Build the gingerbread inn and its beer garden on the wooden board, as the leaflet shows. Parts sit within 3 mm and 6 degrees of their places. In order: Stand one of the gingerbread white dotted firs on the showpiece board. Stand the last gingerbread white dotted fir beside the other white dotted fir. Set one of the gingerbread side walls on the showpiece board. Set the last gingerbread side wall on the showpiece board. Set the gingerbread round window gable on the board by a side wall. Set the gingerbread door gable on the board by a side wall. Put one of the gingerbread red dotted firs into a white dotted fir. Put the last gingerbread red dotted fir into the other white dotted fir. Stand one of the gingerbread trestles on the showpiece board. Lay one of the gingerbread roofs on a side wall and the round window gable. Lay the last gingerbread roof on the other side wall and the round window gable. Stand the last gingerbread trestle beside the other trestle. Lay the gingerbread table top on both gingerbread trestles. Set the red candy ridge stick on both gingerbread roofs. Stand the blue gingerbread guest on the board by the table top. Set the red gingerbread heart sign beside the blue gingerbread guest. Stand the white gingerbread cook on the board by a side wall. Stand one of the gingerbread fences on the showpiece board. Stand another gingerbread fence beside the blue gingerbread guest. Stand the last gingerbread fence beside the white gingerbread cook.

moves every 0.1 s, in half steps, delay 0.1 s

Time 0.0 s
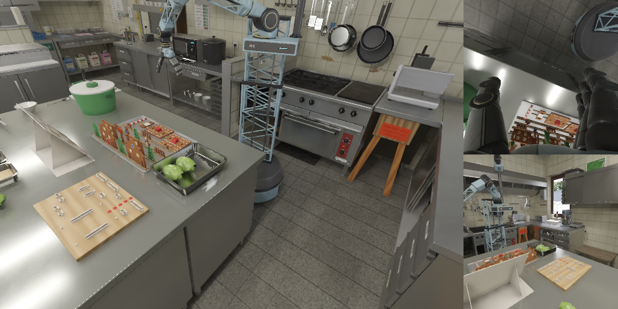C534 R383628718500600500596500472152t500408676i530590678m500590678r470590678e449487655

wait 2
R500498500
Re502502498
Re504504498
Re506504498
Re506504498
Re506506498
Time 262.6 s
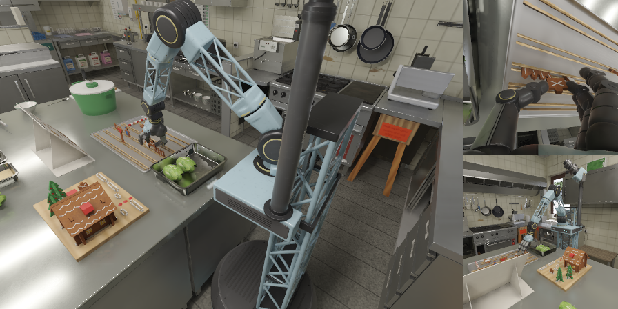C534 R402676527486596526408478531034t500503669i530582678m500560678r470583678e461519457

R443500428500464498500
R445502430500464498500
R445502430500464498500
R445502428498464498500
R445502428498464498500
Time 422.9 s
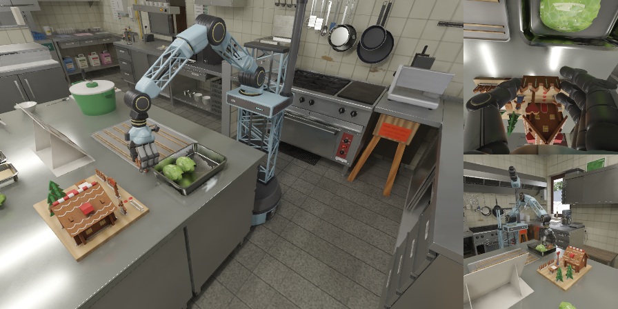C534 R404659462491599485579498439077t500450676i530544678m500550678r470546678e478534549

R498518396
R498526400
R500540408
R499552424
R498560448
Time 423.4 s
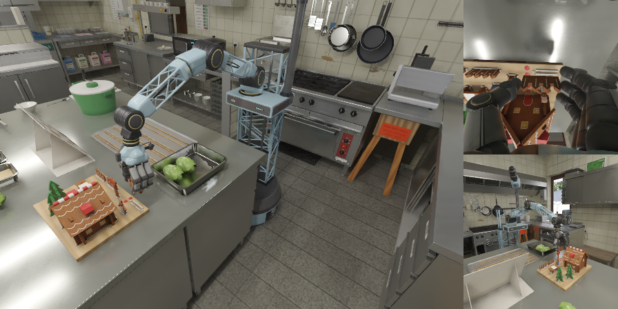C534 R404667435491599486579498439077t500450676i530544678m500550678r470546678e476558534

R497558472
R500542490
R500528498
hold
R500504502
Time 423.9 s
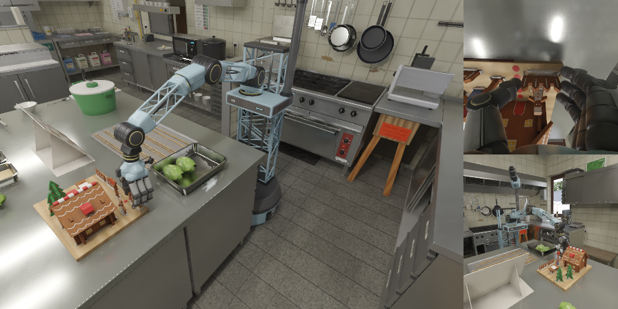C534 R404679430491598485579498439077t500450676i530544678m500550678r470546678e475573529

R500500502
hold
hold
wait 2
R502506498500498500500
R504512498
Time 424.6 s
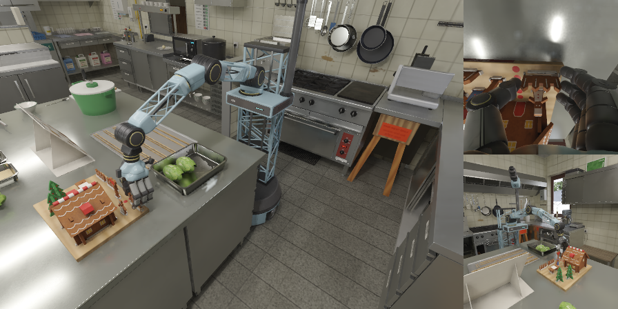C534 R404679430491598485579498439077t500450676i530544678m500550678r470546678e475573529

R502516498
R502514500498500500500
R500508500
hold
hold
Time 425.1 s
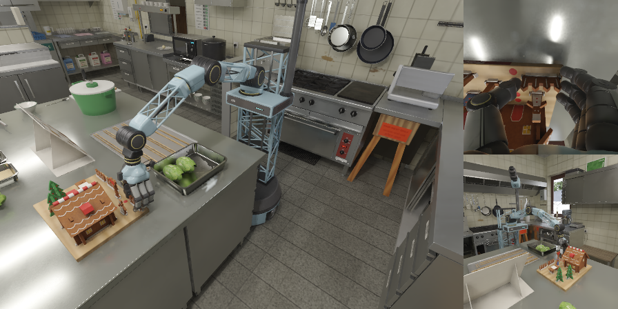C534 R404682429491598484579497439077t500450676i530544678m500550678r470546678e474574529

hold
hold
R500502500502500500500
hold
R500502500502500498500
hold
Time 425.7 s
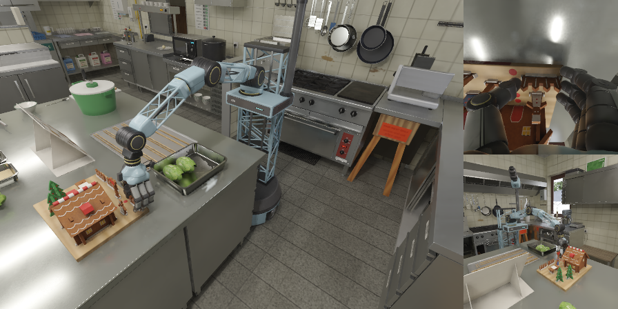C534 R404683429491598485579498439077t500450676i530544678m500550678r470546678e474575528

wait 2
Rt500501500m500497500
R500500500t500501500m500500501
Rt500499500i500501500m500501500r500501500
hold
Rt500498500i500502500m500501499r500502500
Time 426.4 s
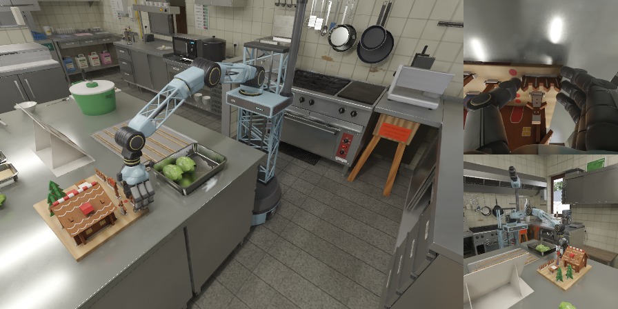C534 R404683429492599485579497439078t500450676i530545678m500551679r470546678e474576528

Rt500498500i500502500m500501500r500502500
Rt500495500i500506500m500505500r500506500
Rt500492500i500511500m500508500r500510500
Rm500506500
Rt500496500m500503500
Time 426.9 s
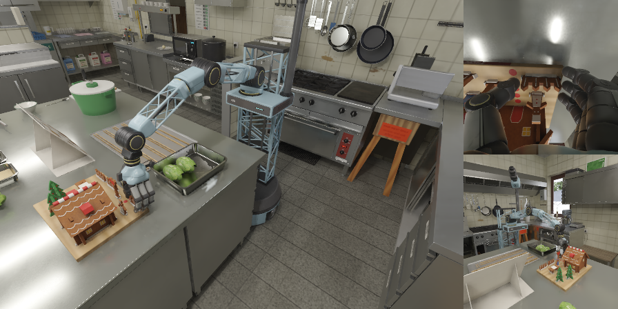C534 R404683429492599485579497439087t500445676i530550679m500555678r470551678e474576528

Rm500499500
hold
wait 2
R500486500
R500468500
R500440500
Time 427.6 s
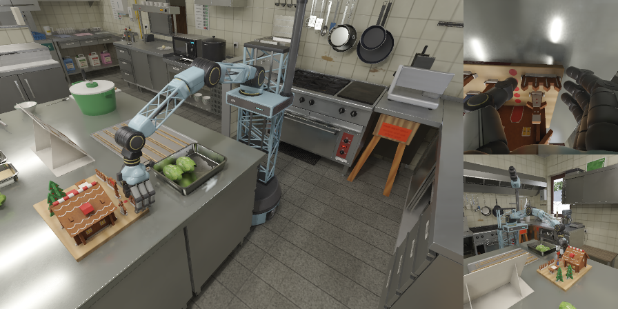C534 R404682429492599485579497439092t500441676i530556678m500557678r470556678e474575528

R502420504
R511408518e523428515
R519410527
R515442519
R502482508
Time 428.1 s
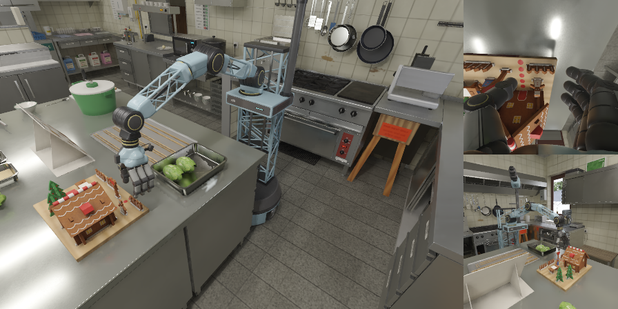C534 R407661432492598485579497439092t500441676i530556678m500557678r470557678e478559532

R498504500
hold
hold
hold
R513462520t500503500i500497500m500497500r500496501
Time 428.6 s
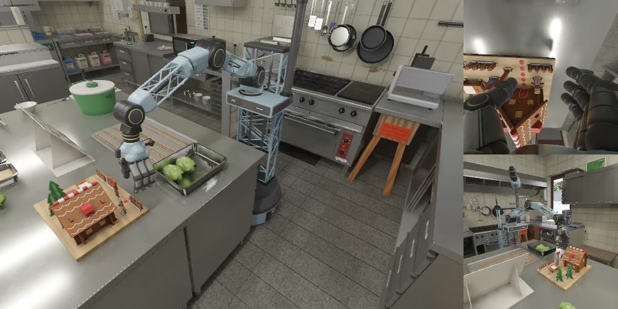C534 R407658433492599485579497439092t500441676i530556678m500557678r470557678e479557533

R526422541t500507500i500494500m500494500r500493501
R532400549t500510500i500490500m500491500r500490500
R530416545t500504500i500495500m500495500r500495500
R525434537t500504500i500495500m500495500r500496500
R523446533t500501500i500499500m500499500r500499500
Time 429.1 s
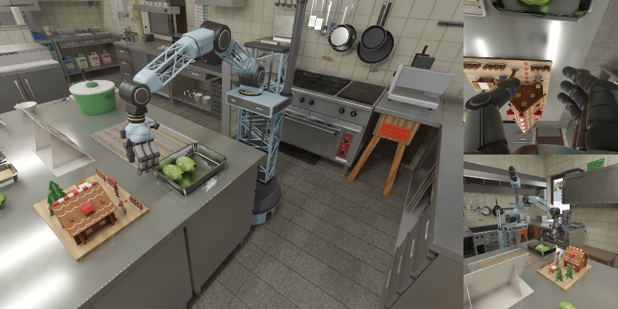C534 R413641442491598484579497439078t500449676i530549678m500550678r470548678e485538542

R517468525t500506499i500497499m500497499r500497499
R511492516t500502500i500498500m500498500r500498500
R504502506t500503500i500498500m500498500r500498500
Rt500501500
Rm500499500
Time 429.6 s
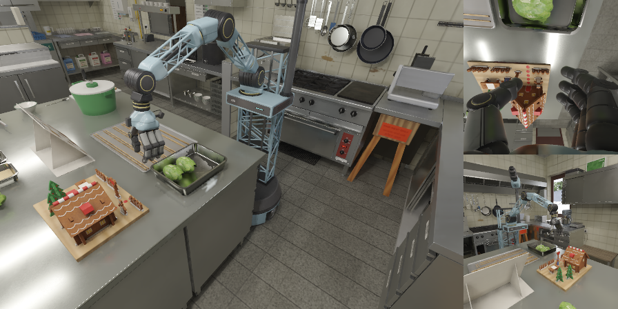C534 R417634448492599485579497439072t500452676i530546678m500547678r470546678e488529547

hold
hold
hold
hold
hold
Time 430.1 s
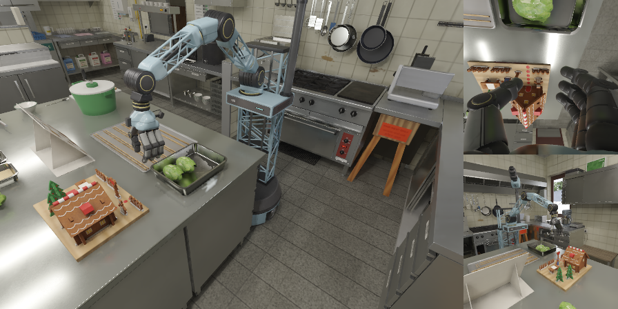C534 R417634448492599485579497439070t500452676i530545678m500546678r470545678e488530547

hold
hold
hold
hold
